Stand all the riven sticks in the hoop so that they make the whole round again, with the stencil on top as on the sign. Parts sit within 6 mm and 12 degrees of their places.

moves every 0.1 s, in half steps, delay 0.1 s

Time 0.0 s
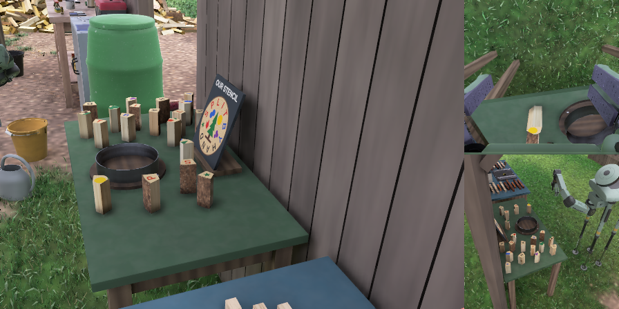C526 R337630526500600500479500598120e313604606

hold
R500494500
R500480500e500482500
R500466500e500466500
R500464500e501460502
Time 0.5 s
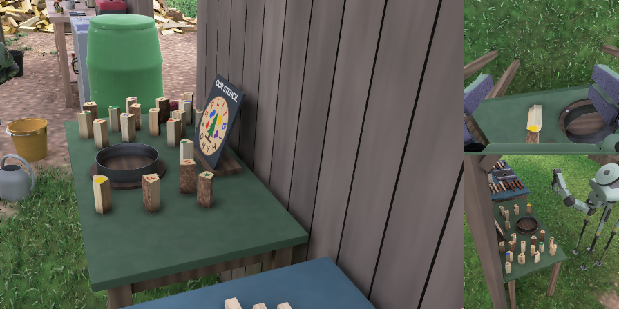C526 R337627526500600500479500598120e313602606

R500474500e501470502
R500490500
hold
hold
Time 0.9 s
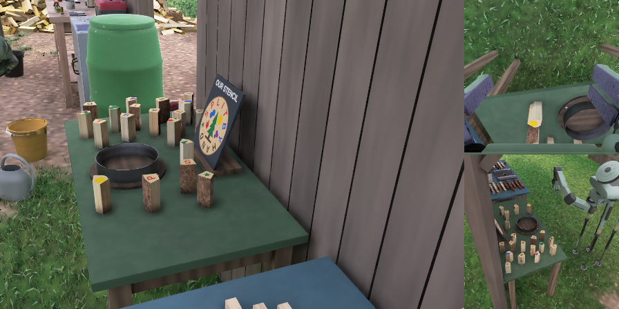C526 R337623526500600500479500598120e313596606

hold
hold
B501500500
B506499502
B515497506
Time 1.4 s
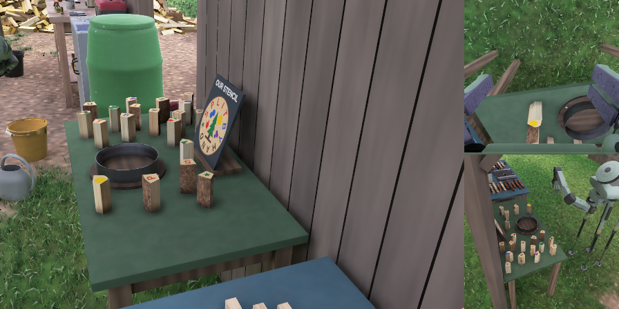C526 R337622526500600500479500598120e313596606

B526496509
B535494512
B544493516
B552492519
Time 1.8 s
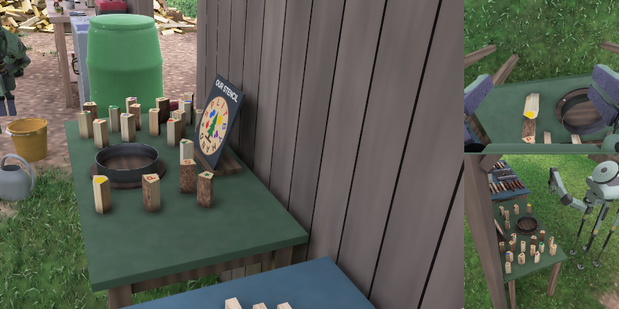C526 R351622532500600500476500597120e322596610

B559491521
B562490522
B564490523
B567490524
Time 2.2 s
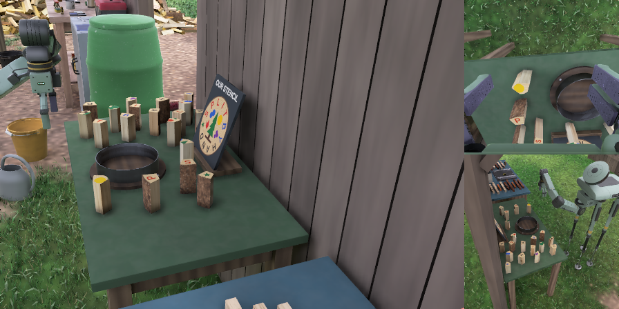C526 R378622544500600500470500595120e344596620

B568490525
B567490525
B562490522
B556491520
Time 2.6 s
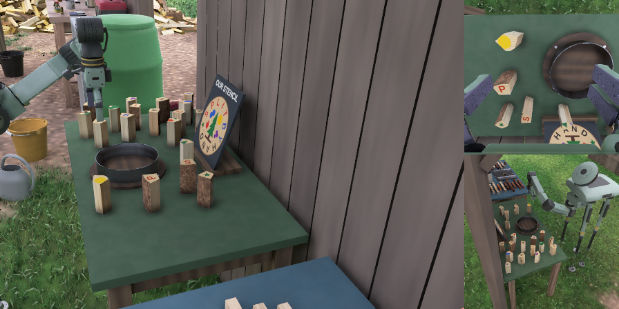C526 R409623561500600500463500593120e369596633

B550492518
B543493516
B534495513
B525496509
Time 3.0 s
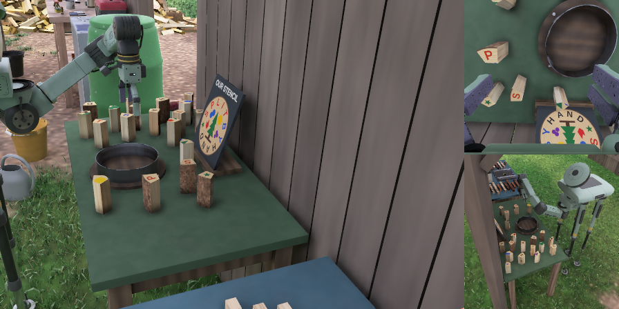C526 R430623573500600500458500591120e387597645

B515497505
hold
hold
hold
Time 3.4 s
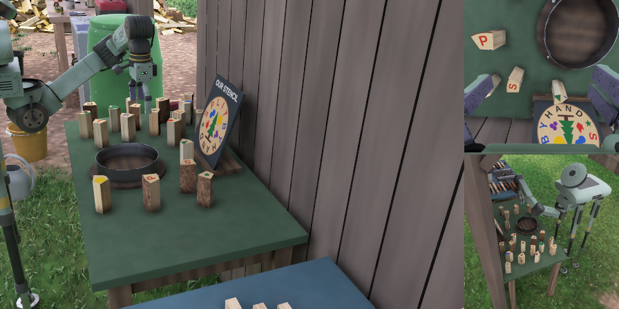C526 R435623577500600500457500590120e393597649

hold
hold
hold
R501500502500500500460
R507506508500496500460
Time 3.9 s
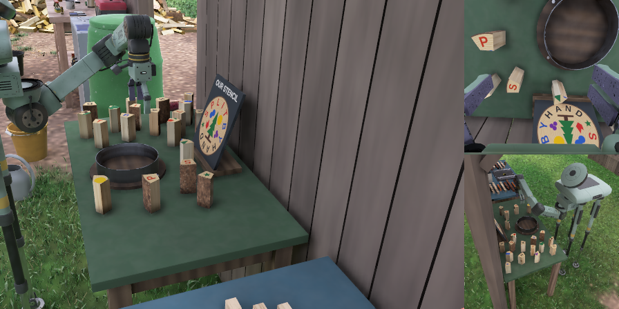C526 R435622577500600500457500590120e393596649

R516514515500490500460
R532526531500478500460
R546538545500464500460
R559550558500450500461
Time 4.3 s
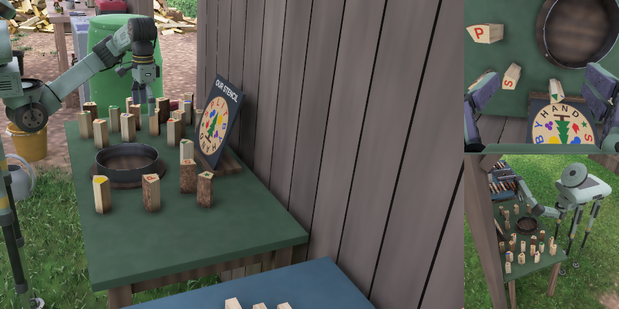C526 R439625580500600500450500586102e393598651

R565556564500444500500
R566560566500442500500
R566562566499442498500
R565564562501442497500
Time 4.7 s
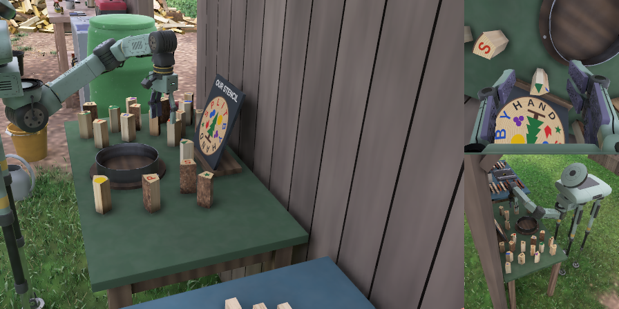C526 R452637594499600500420499560066e392602655

R562568561501442497500
R552568550500448500500
R537562538500458500500
R520542520501476497500
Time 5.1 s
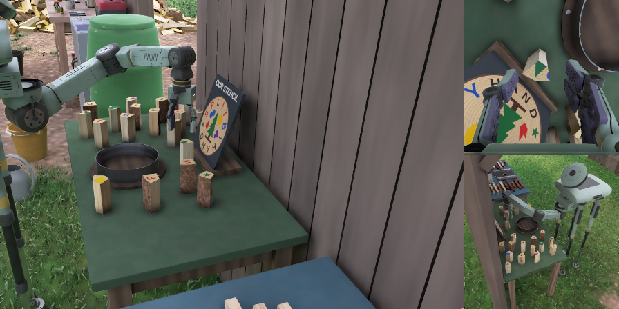C526 R466654607499600500402499518063e394609658

R507522508
hold
R500502500500500500500
hold
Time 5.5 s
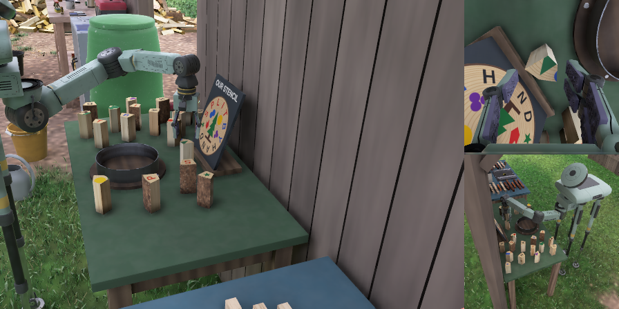C526 R468658609500600500401500511063e394610659

hold
hold
hold
R501512497
R501524497500498500500
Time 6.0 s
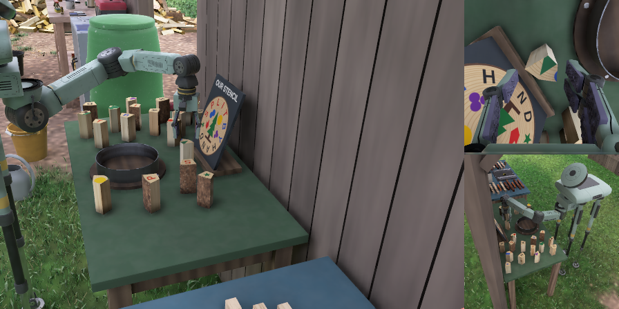C526 R468658609500600500401500511063e394610659

R500534500
R500536500500498500500
R500526500
R500512500500500500479
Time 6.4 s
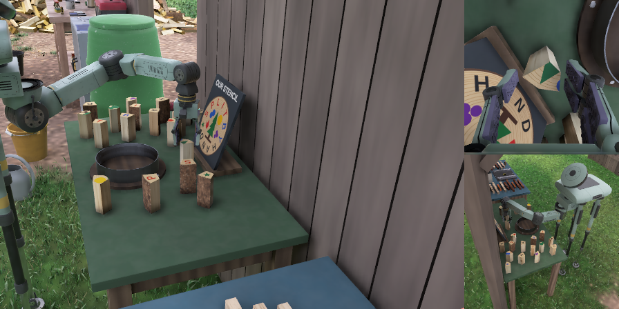C526 R468665609500600500400500509063e394613660

R500504500
hold
hold
hold
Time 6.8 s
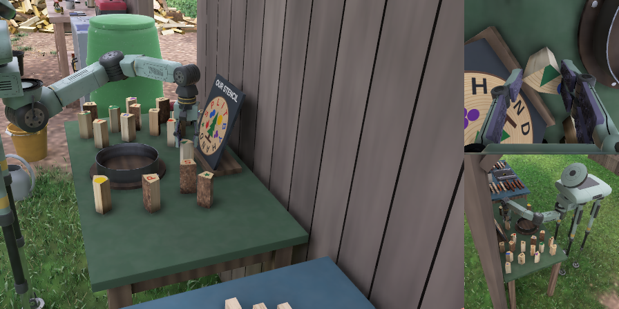C526 R468666609500600500400500510049e394614660

hold
hold
hold
R500490500
R497478499
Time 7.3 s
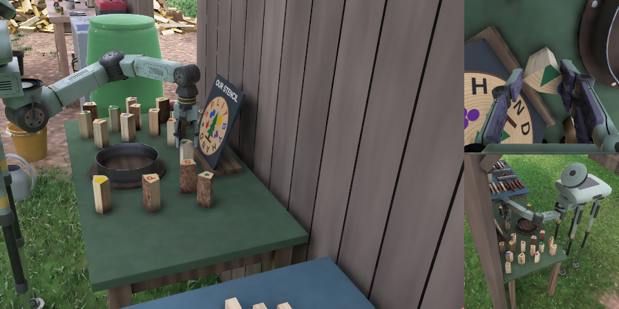C526 R468666609500600500400500510048e394614660

R485460499500506500500
R469446496500514500500
R449436495500522500500
R433434490500528500500
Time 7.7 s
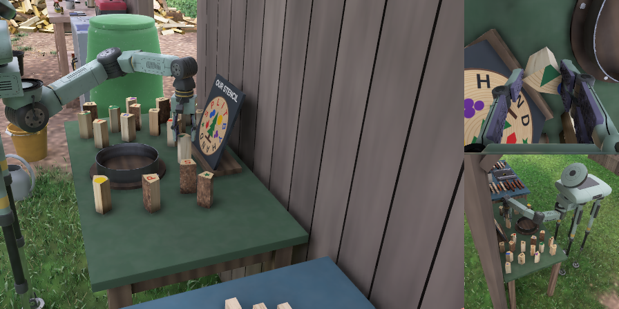C526 R464658608500600500401500514048e392610661

R418446489500532500500
R406462487501534502500
R402482488499532503500
R402496488499532503500e453498534
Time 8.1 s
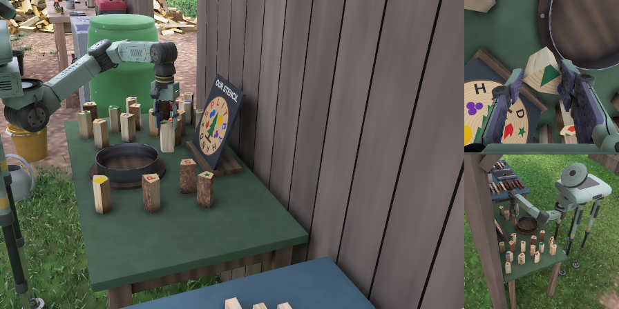C526 R447647606501600500407501537048e383605667

R411506489499528503500
R428510489501522502500
R457510492
R480506497499504503500
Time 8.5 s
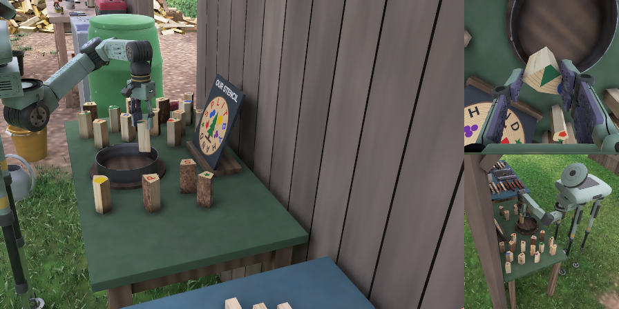C526 R429647604501600500416501555048e374605673

hold
hold
hold
R499512498502500499500
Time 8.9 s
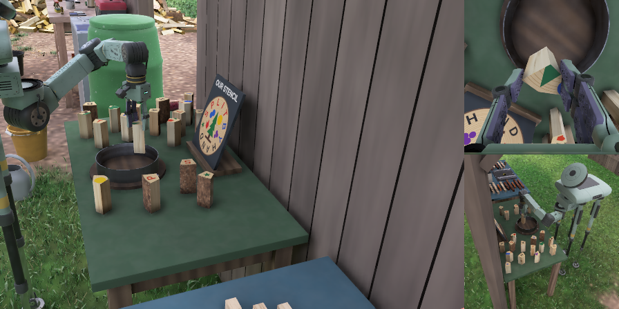C526 R426648603500600500417500556048e373606674

R497526499
R497540499503500501500
R500550500
R500552500500500500500
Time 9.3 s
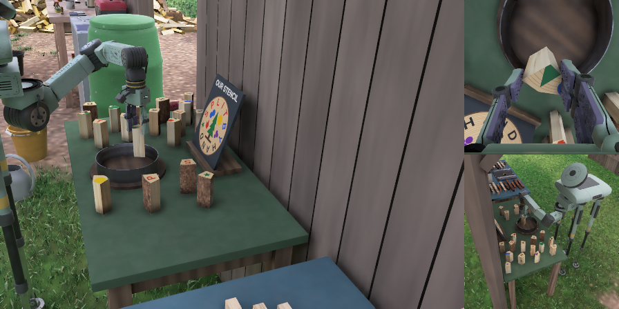C526 R426653603500600501417499556048e373607674

R500546500
R500532500
R500514500500500500510
R500504500500500500509
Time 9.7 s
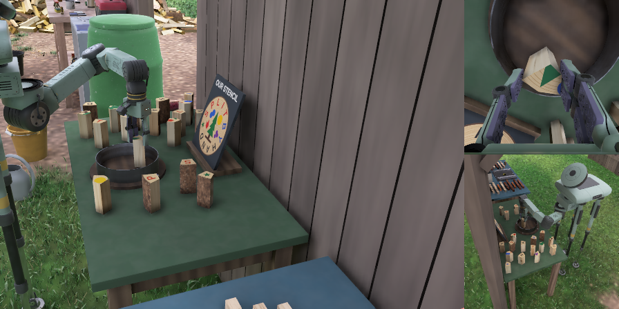C526 R426663603500600501417499556048e374612676

hold
R500500500
hold
hold
R500488500
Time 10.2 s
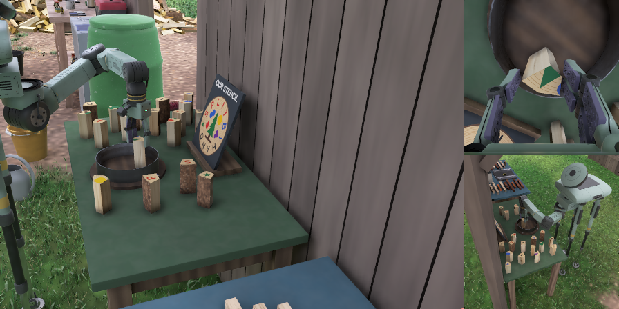C526 R426663603500600501417499556057e374612676

R500476500
R501462508498496501500
R505454521498490501500
R516462552498474501500
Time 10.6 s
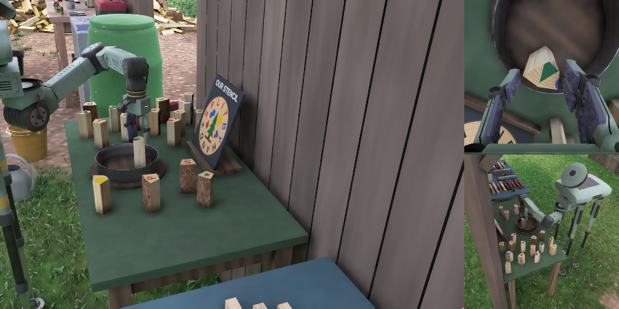C526 R426659604500600501417500555057e374610676

R525478582500458500500
R529492600500448500500
R530498602500446500500
R530500602502446499500
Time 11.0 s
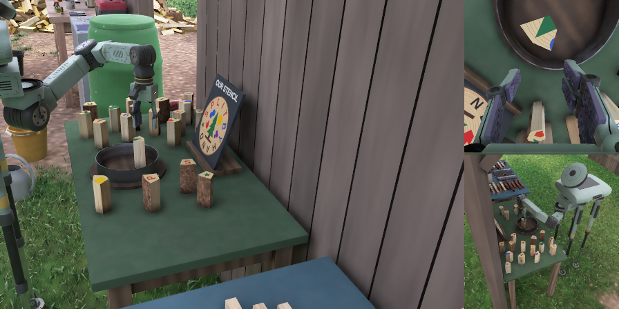C526 R431653619500600500405500530057e365609679

R530500602502446499500
R528500603502446499500
R531500604502446499500
R531500604502446499500
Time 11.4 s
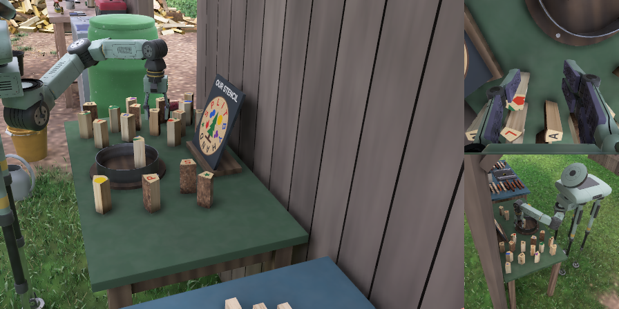C526 R437653641500600500401500490057e358608682

R530500602500448500500
R530500602502448499500
R531502604502446499500
R529502600502448499500
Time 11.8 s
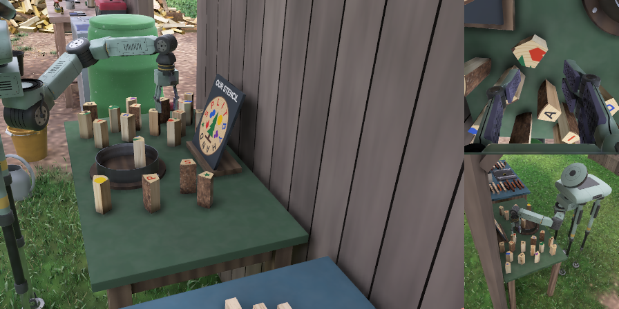C526 R444653664499600499413499451057e357608682

R531500604502446499500
R531500599502446499500
R532502601501446497500
R531508599501448497500
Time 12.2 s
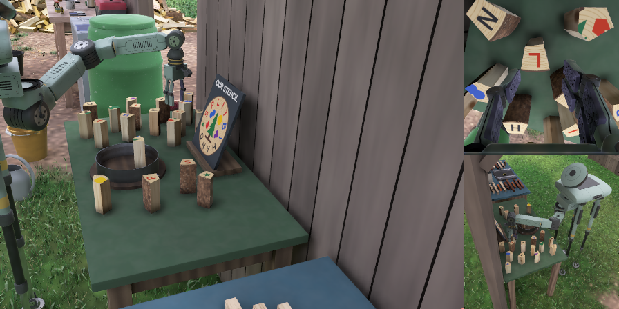C526 R450653686499600499439499421057e362609681

R530512597502448499500
R528518585502454499500
R524520568504466499500
R516518545504478499500
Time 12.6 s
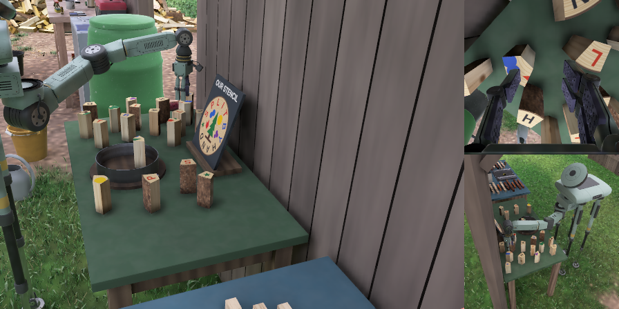C526 R456655707500600499473498404057e374613677

R509512520
hold
hold
hold
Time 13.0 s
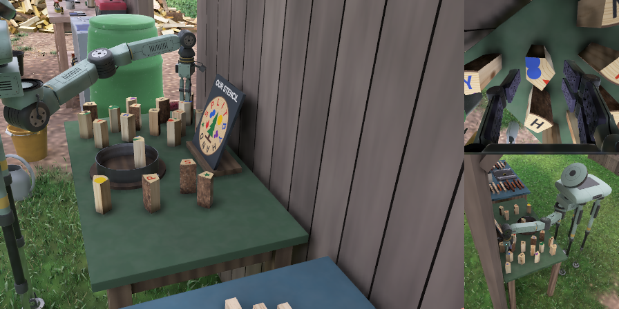C526 R458658713500600500483500402057e379616675

R502500499
hold
R502502499
R500512500500502500500
R501526502
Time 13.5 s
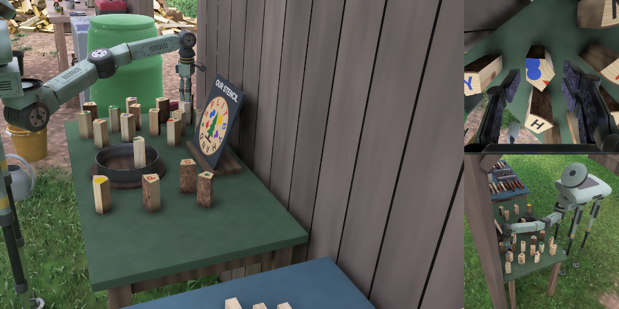C526 R458658713500600500482500402057e379616675

R501536502500502500500
R502538499
R500524500
R500510500500502500481
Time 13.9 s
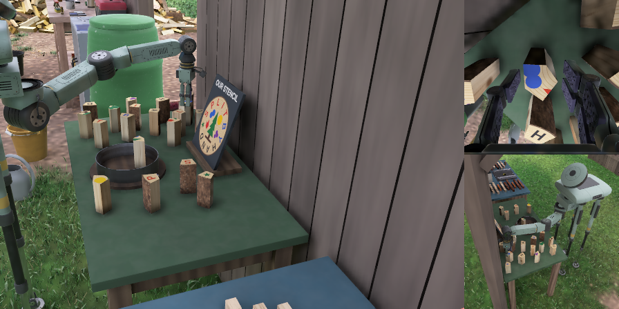C526 R459665713500600500481500402057e377619677

R500504500
hold
hold
hold
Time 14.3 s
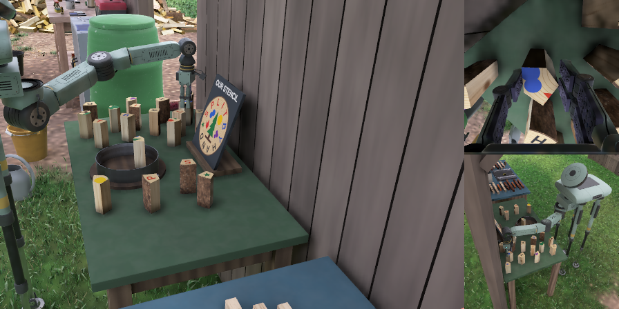C526 R458666714500600500480500402045e377619677

R500488500
R499472498
R497446491500502500500
R491424482500504500500
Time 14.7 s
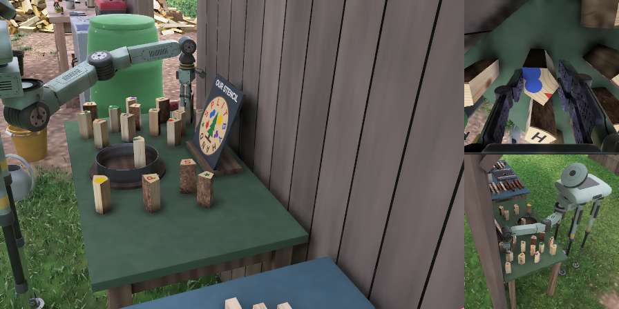C526 R458664713500600500480500402044e377618676

R487406471500506500500
R484398461501508502500
R479404448499510503500
R474416433498510501500
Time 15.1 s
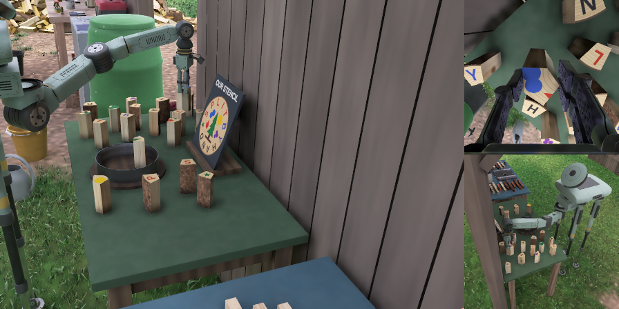C526 R456645708500600501476501403044e376609673

R465442419500508500500
R460466406500508500500
R459486396498510501500e434468511
R457496392496510501500e446486515
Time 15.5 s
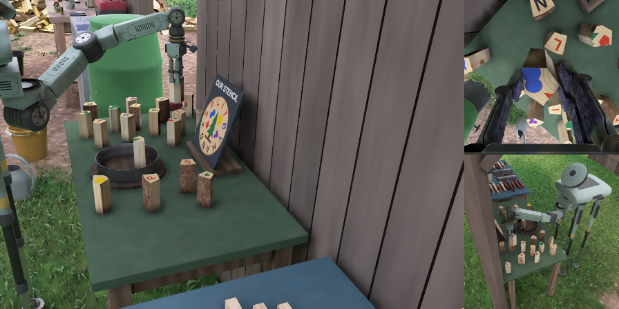C526 R449631691500600501469501405044e365600675

R455502393496508501500e458504519
R457502392498508501500e465502515
R457500392498510501500e472496506
R458500394496510501500e489510510
